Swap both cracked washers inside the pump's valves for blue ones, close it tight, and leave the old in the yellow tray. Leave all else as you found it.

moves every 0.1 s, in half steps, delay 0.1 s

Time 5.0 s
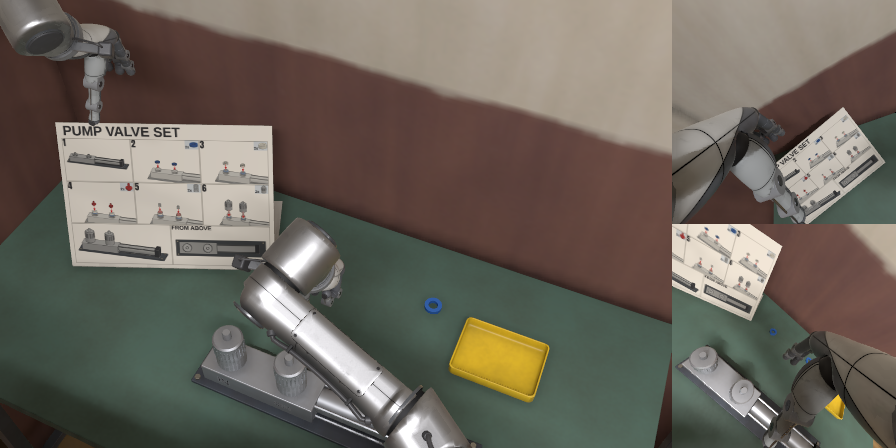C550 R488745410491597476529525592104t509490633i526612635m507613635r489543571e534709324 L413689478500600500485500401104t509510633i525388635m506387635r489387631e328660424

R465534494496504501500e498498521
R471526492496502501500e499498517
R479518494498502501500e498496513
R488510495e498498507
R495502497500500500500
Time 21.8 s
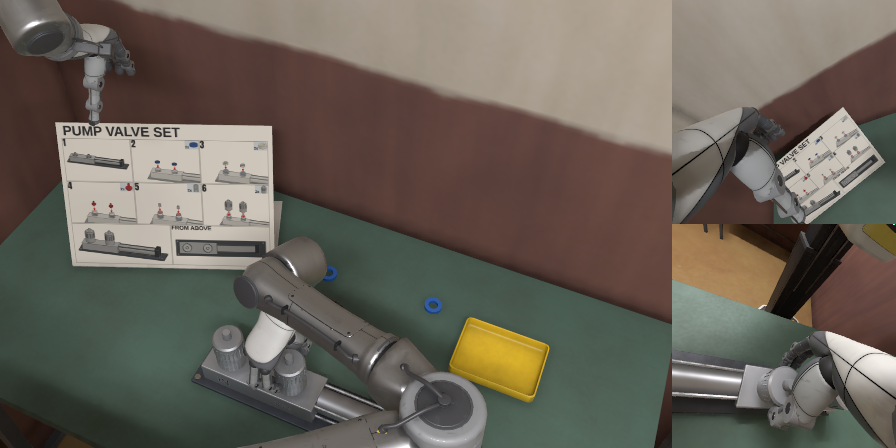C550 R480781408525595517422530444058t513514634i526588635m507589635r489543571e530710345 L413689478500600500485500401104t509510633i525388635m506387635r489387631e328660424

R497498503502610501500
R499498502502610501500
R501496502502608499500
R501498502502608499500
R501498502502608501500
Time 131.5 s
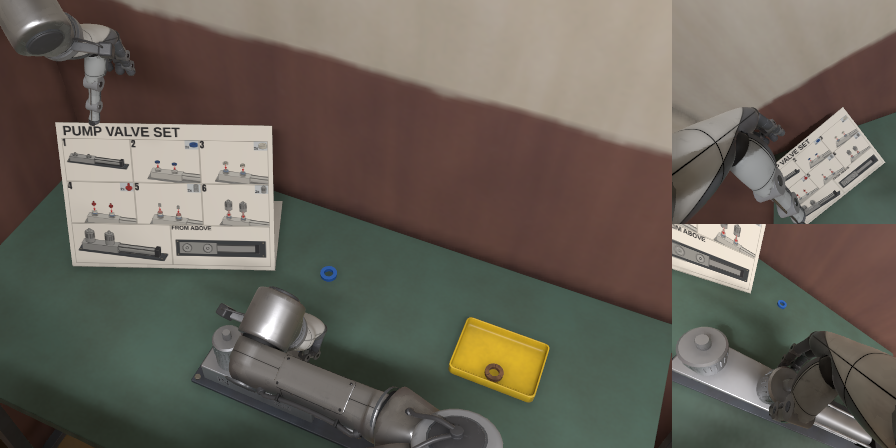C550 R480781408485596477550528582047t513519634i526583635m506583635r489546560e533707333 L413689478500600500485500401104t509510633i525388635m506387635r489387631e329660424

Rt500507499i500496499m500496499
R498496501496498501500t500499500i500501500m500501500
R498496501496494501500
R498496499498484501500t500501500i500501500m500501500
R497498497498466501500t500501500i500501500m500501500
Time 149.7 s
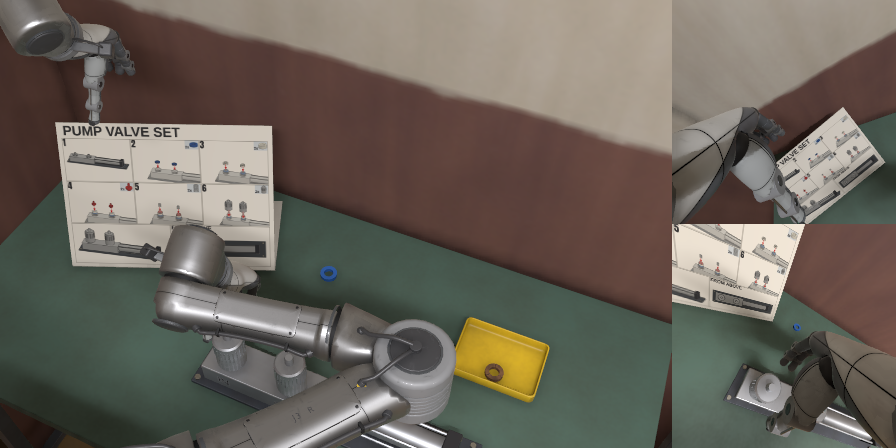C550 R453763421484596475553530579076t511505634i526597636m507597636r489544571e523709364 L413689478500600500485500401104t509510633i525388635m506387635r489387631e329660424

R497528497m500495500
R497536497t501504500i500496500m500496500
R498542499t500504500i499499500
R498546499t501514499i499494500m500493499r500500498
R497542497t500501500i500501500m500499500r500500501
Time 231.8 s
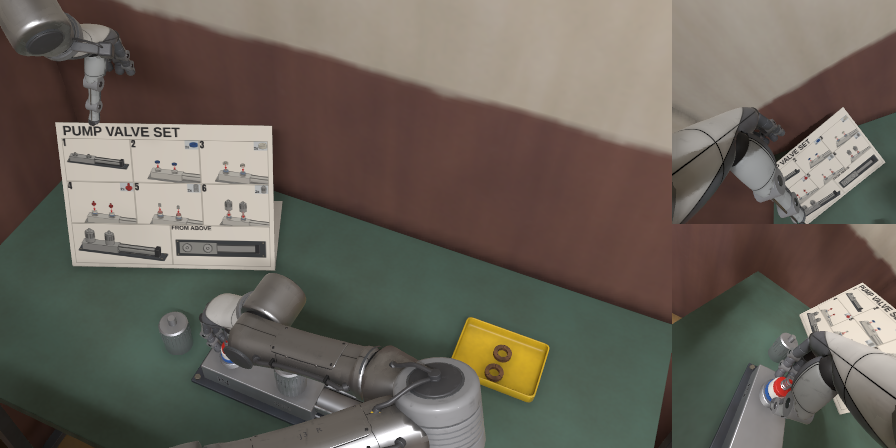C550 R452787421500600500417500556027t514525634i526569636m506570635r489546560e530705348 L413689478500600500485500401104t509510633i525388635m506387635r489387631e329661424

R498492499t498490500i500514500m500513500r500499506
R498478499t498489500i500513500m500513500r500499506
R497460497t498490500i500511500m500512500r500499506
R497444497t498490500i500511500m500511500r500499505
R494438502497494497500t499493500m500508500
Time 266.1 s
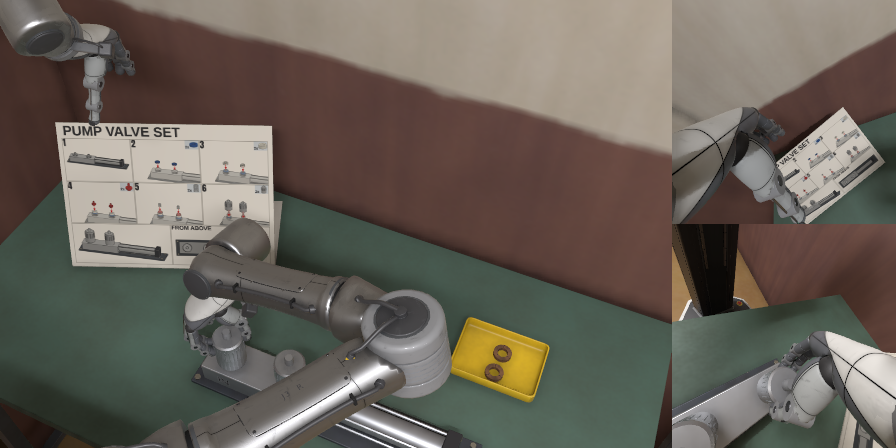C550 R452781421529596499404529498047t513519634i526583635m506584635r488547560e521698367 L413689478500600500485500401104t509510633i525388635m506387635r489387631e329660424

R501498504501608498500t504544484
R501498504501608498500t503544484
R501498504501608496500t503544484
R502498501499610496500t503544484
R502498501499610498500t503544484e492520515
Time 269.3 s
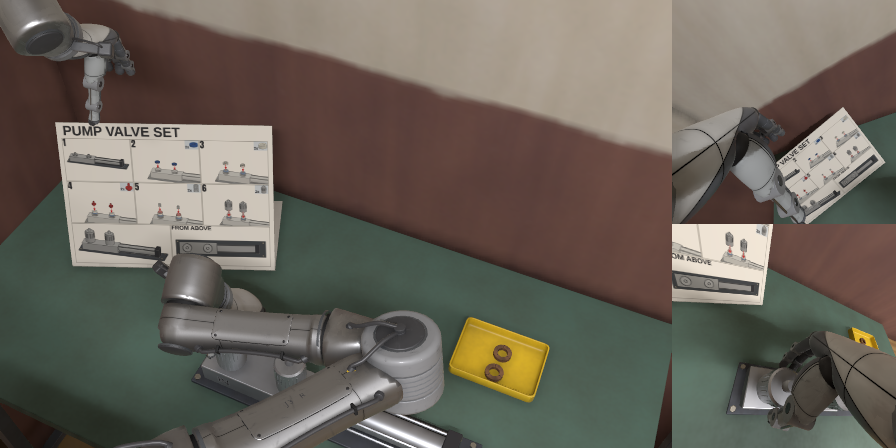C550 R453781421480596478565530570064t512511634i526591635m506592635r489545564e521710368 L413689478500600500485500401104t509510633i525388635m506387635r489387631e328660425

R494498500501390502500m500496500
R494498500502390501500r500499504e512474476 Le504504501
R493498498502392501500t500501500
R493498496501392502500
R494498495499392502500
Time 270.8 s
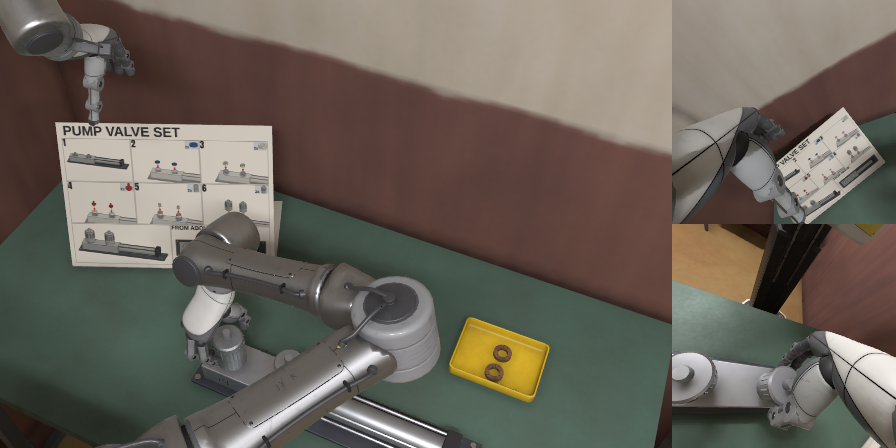C550 R453781421520596522434529431058t512513634i526588635m507588635r489544571e517698374 L413689478500600500485500401104t509510633i525388635m506387635r489387631e329660424

R501496496499392498500
R501498496499392496500
R504498499499392496500e480500525
R502498499499390498500
R500498500499390498500
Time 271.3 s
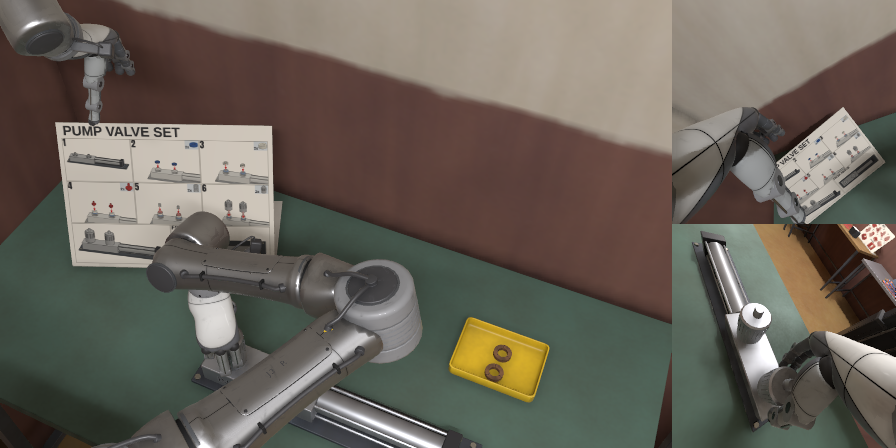C550 R453781421491595529526530408058t512513634i526588636m507588635r489544571e513698381 L413689478500600500485500401104t509510633i525388635m506387635r489387631e329660424

R502498499499392498500
R500498500499422498500e497496503
R498498499501466498500
R498498499501492498500
hold
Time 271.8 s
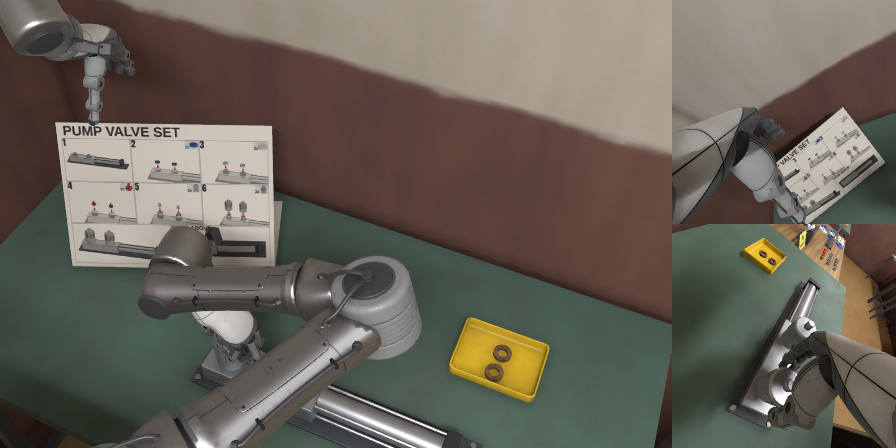C550 R453781421474596514583530453058t512513634i526588636m507588635r489544571e512698381 L413689478500600500485500401104t509510633i525388635m506387635r489387631e329660424

hold
Rt501504500i500496500m500496500
Rt501505500i500495500m500495500
Ri500495500m500495500
Rt499500500i500499500m500499500
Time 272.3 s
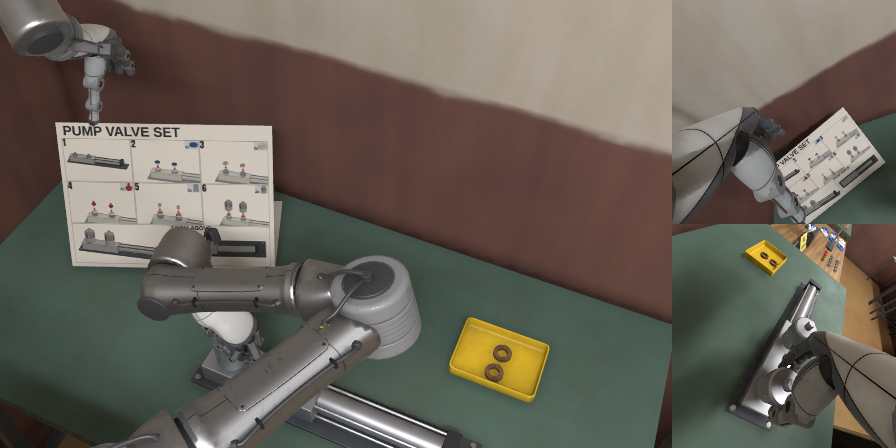C550 R453781421475596514584529454053t513516634i526584636m507585636r489544571e512698381 L413689478500600500485500401104t509510633i525388635m506387635r489387631e329660424

Rt501518497i499492499m500492498r500500498
Rt503535491i498483497m500484495r500500497
Rt505545485i498477495m499478493r500500497
Rt504542486r500500497
R499496496501514502500t504544485i498476494m499476493r500500497
R498496494501538502500t504544485r500500497
R496498495501566502500t504544485i497476494r500500497
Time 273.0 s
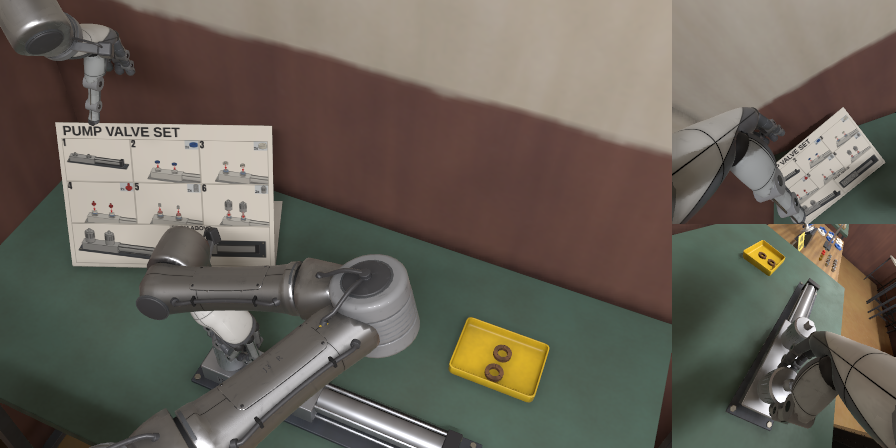C550 R453781421475596515582529450048t514520634i526583635m506584635r489544567e512698381 L413689478500600500485500401104t509510633i525388635m506387635r489387631e328660424

R494498495501594502500t504544484r500501497
R493498496502608501500t504544484r500501497
R493498496502612501500t504544484r500501497e506500492
R491498498501614502500t504544485
R491496498502612501500t504544485r500501498
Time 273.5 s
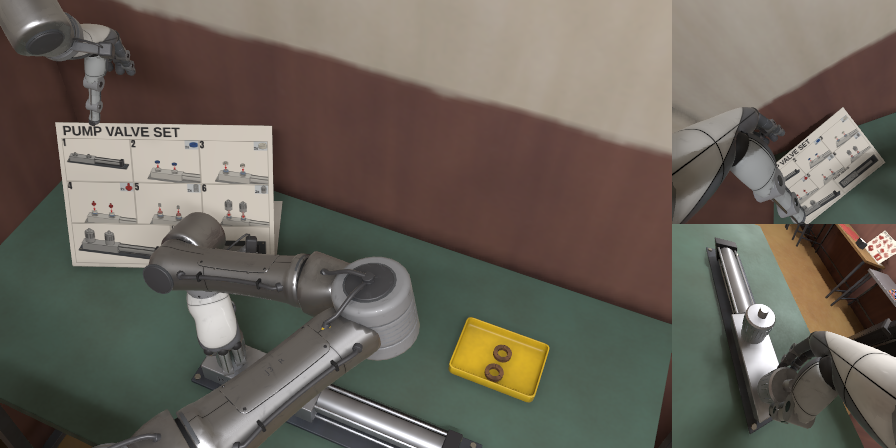C550 R453781421497596528514529405047t513519634i526582635m506584635r489545562e512699381 L413689478500600500485500401104t509510633i525388635m506387635r489387631e329660424

R492498500502612501500t504544484
R492498502502612501500t504544484r500501499e521496471
R492498502504612501500t504544484e525492464
R493498504504612499500t504544484e526498461
R495496506502612499500t504544484e524498462
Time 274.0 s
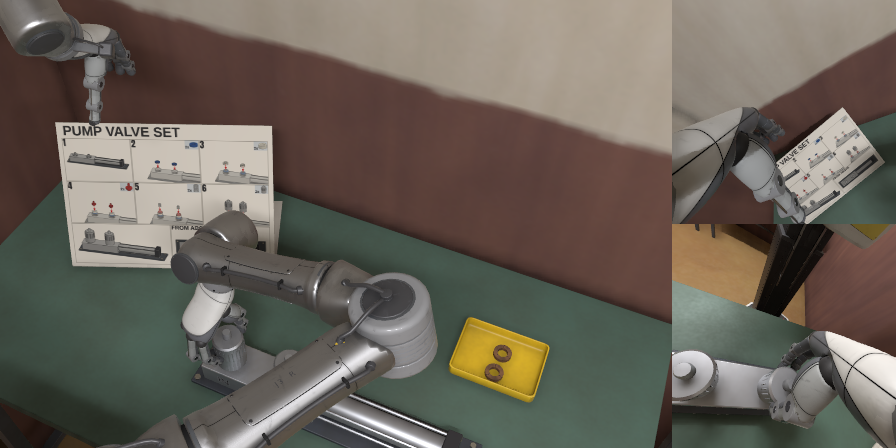C550 R452781420524596516423529443047t513519634i526582635m506584635r489546560e518698373 L413689478500600500485500401104t509510633i525388635m506387635r489387631e328660424

R497498505502612499500t504544484
R498498507503612497500t504544484
R500498506503614497500t504544484
R502498506501614498500t504544484
R502498506501612498500t504544484
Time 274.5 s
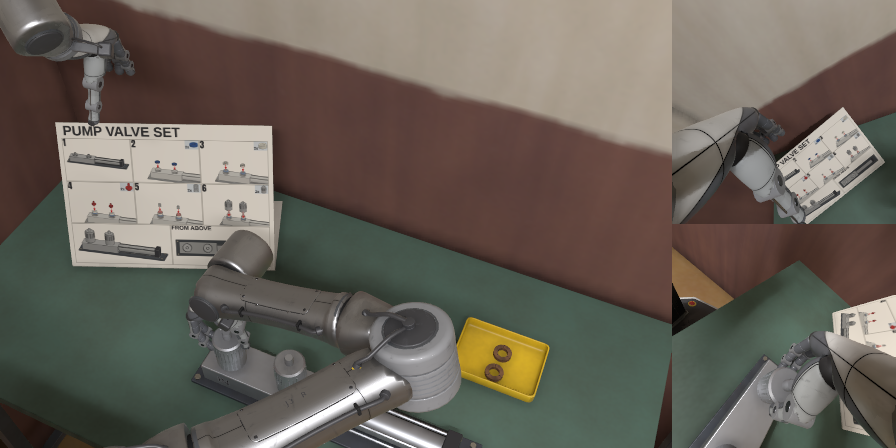C550 R452781420525596486414529542047t513519634i527582635m506584635r489546560e524699363 L413689477500600500485500401104t509510633i525388635m506387635r489387631e328660425

R504498505501612496500t504544484e501522498
R503498503499612496500t504544484
R505498503499614496500t504544484
R504496501499614496500t504544484
R504496499497592497500t504545484e486516529
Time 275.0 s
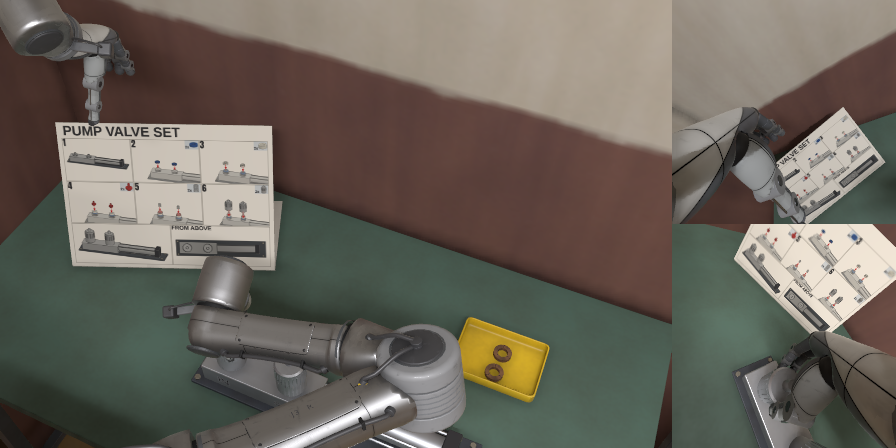C550 R452781421499596471497529596047t513519634i526582635m506584635r489546560e525705360 L413689478500600500485500401104t509510633i525388635m506387635r489387631e328660425

R504496499497558497500t504545484
R502496499497538497500t504545484
R502496499497532497500t504545484
R501496498498532499500t504545484
R501496498496532499500t504545484
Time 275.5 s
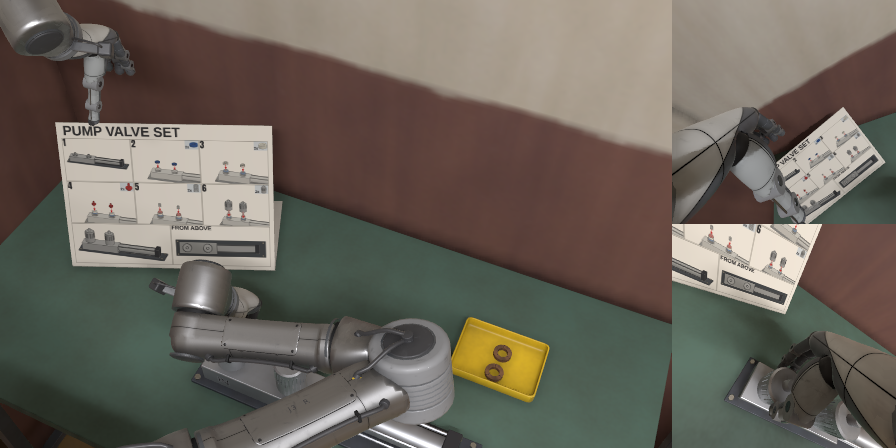C550 R452781421484596476549528582047t513519634i526582635m506583635r489546560e523709365 L413689478500600500485500401104t509510633i525388635m506387635r489387631e329660424

R501496498496532499500t504545484
R501496498496534499500t504545484
R501496498496534499500t504545484
R501496498496534499500t504545484
R503496495496526499500t504545484i496479495m499476493e492494515
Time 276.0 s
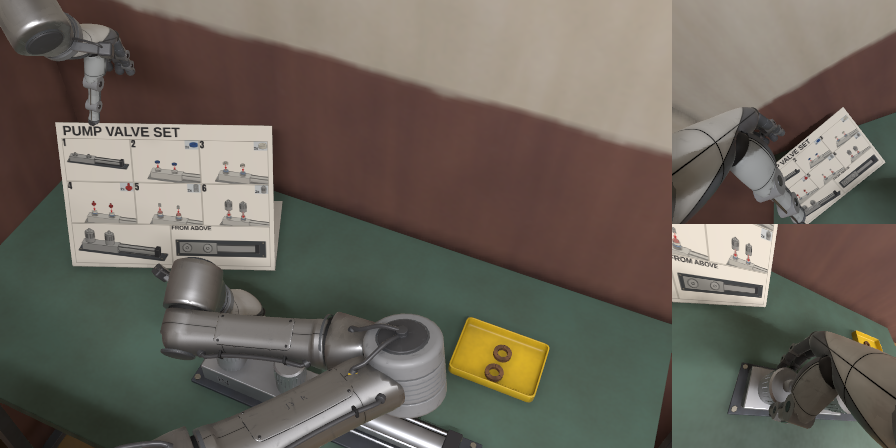C550 R452781421477596482571529564047t513519634i527581635m507584635r489546560e521711368 L413689478500600500485500401104t509510633i525388635m506387635r489387631e329660424

Rt504545484m499476492
R504496493496506499500t504545484
Rt504545484
Rt504545484
Rt504545484e498512501
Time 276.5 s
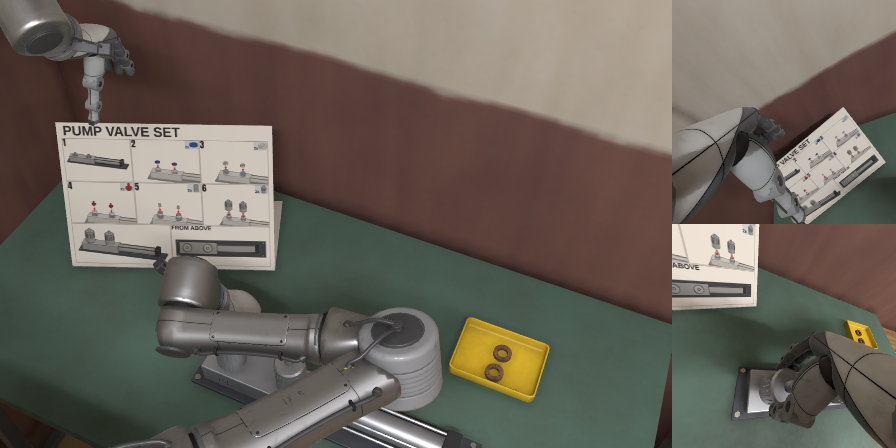C550 R452781422476596485577528557047t513519634i527580635m509585635r489546560e520711370 L413689478500600500485500401104t509510633i525388635m506387635r489387631e329660424

Rt504545484e499536496
Rt504545484e498556492
Rt504545484e495562491
Rt504545484e493560492
Rt504545484e492550494
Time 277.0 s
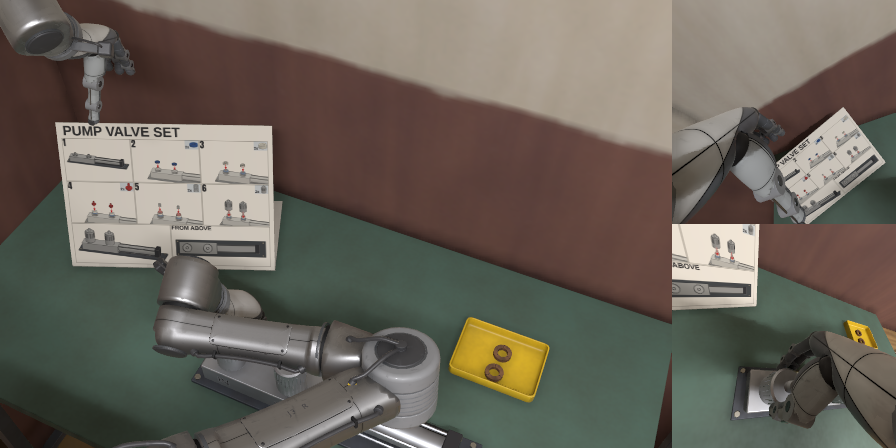C550 R452781422476596485577528557047t513519634i527580635m509585635r489546560e520721368 L413689478500600500485500401104t509510633i525388635m506387635r489387631e328660424

Rt505545484
Rt505545484
Rt505545484
Rt505545484
R499498496500500500500t505545484
Rt505545484
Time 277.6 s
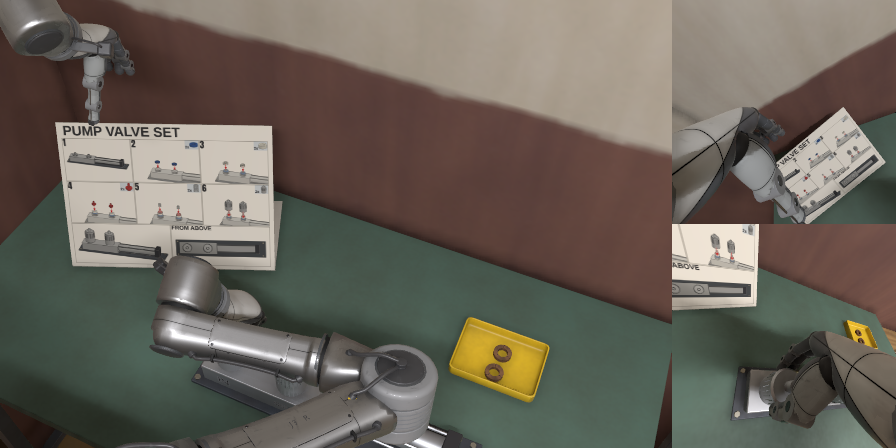C550 R452781422476596485577528557047t513519634i527580635m509585635r489546560e519728366 L413689478500600500485500401104t509510633i525388635m506387635r489387631e328660424

Rt505545484
Rt505544484
Rt505545484
R498498499500500500500t505545484
Rt505545484
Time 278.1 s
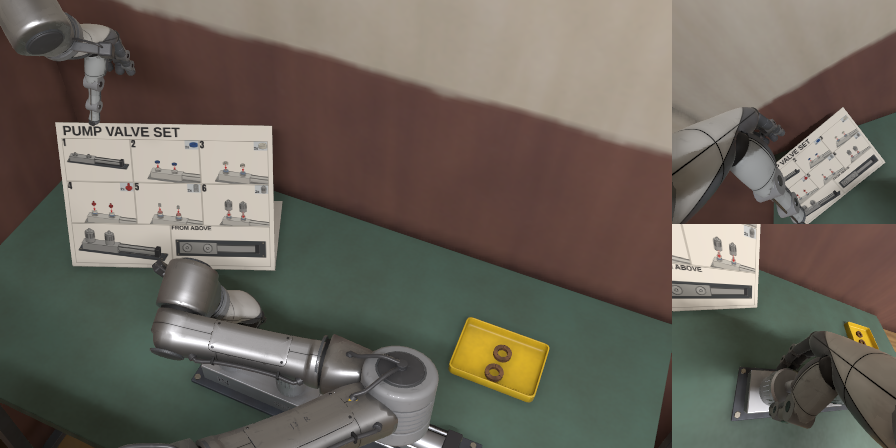C550 R452782422476596486577527558046t513519634i527580635m508585635r489546560e519728366 L413689478500600500485500401104t509510633i525388635m506387635r489387631e329660424

Rt505545484
Rt505544484
R499498498t503530492i498487497m499484496
R503496495494506500500t501507499i499497499m500496499
R504496493490508501500t500499500i500501500m500501500
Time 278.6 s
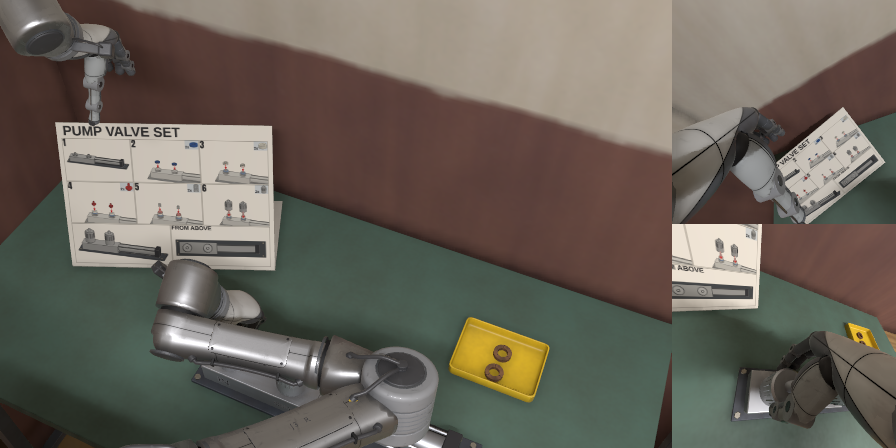C550 R452782422477596487576526559047t513519634i526580635m508584635r489546560e519728366 L413689478500600500485500401104t509510633i525388635m506387635r489387631e329660425

R505496494
Ri499500500m499500500
Rt500501500i499500500
R499494496t500499500i499503500m500503500
R499484496t499494499i499506500m500507500r500498504
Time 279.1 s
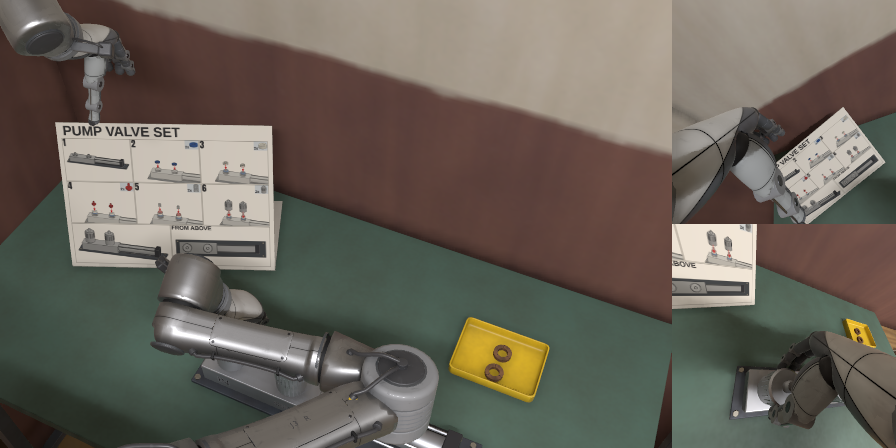C550 R453781421476596484578529555053t513515634i527583635m508586635r489546560e519728366 L413689478500600500485500401104t509510633i525388635m506387635r489387631e329660424

R499470496t499491499i499510500m500510500r500497507e502478506
R498452499t498490500i499511500m499511500r500498508e505446511
R498442499498496501500t499492500i500510500m499511500r500499506e503436512
R498438499498488501500m499506500r500500504
R497442497500476500500m500502500r500500503
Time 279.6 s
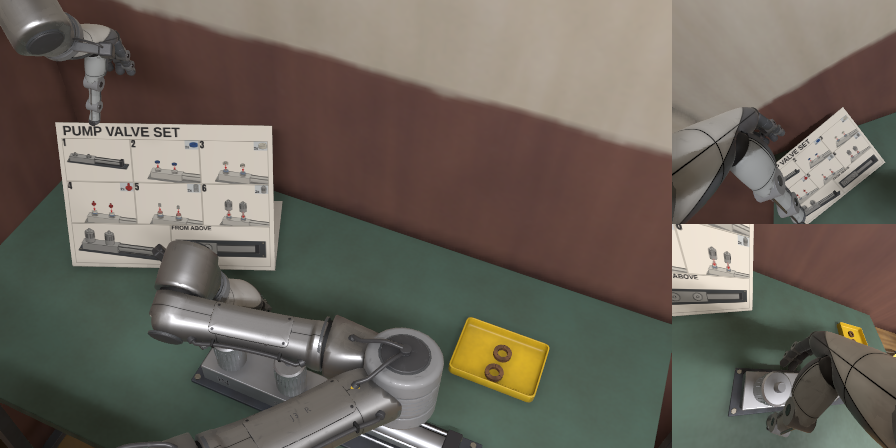C550 R453772421476596483578529556077t511504634i526597636m507600635r489543568e521718368 L413689478500600500485500401104t509510633i525388635m506387635r489387631e328660425

R495452491500464500500m500499500
R494462487500460500500m500498500
R494468487500460500500m500497500e508490485
R490470488500462500500e502554491
R490472488500464500500e476644505
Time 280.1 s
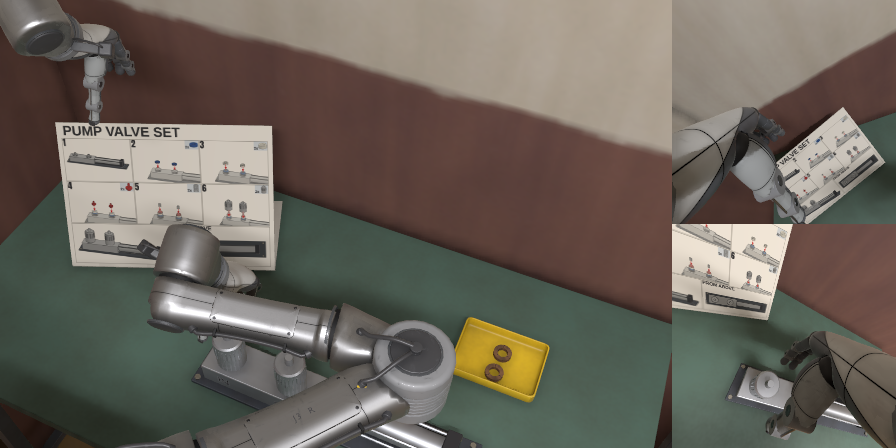C550 R452760419483596476556529577081t511503633i526599635m507601635r489543571e523710364 L413689478500600500485500401104t509510633i525388635m506387635r489387631e328660425

R497474488500464500500e457666511
R501484489498474501500e466604506
R498494494498490499500
hold
hold
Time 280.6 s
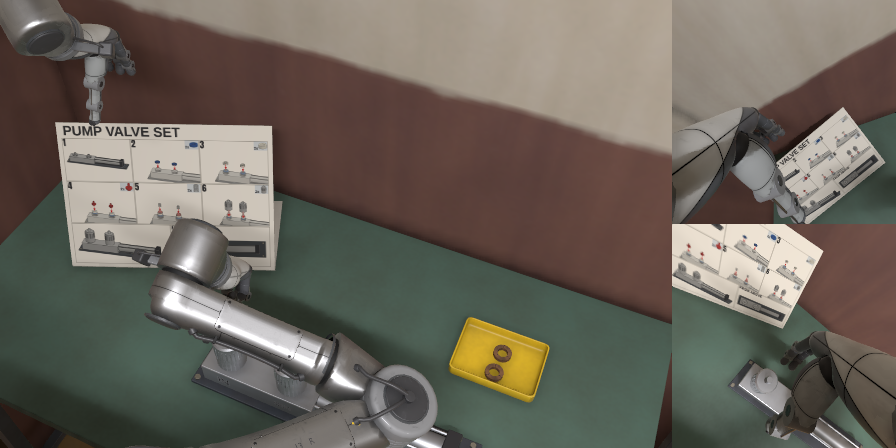C550 R452755417489595473534530589080t511503633i526599635m507599635r489543571e517737365 L413689478500600500485500401104t509510633i525388635m506387635r489387631e328660425

hold
hold
hold
hold
hold
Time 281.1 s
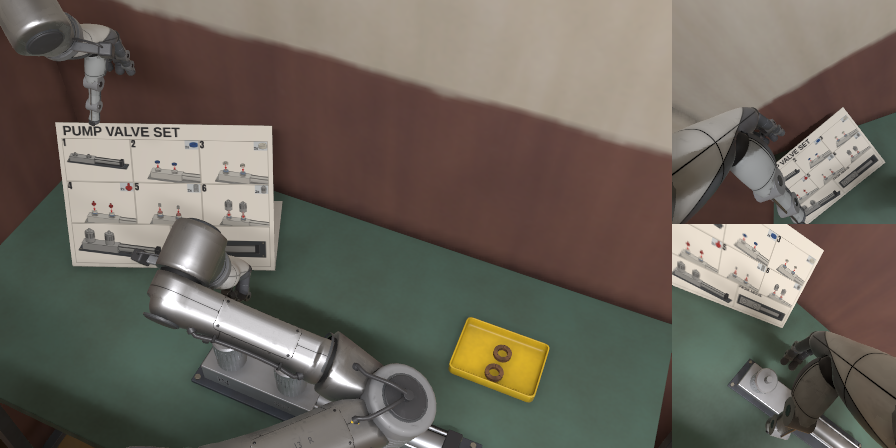C550 R452755417489595472534530589080t511503633i526599635m507599635r489543571e517737365 L413689478500600500485500401104t509510633i525388635m506387635r489387631e329660425

hold
hold
hold
hold
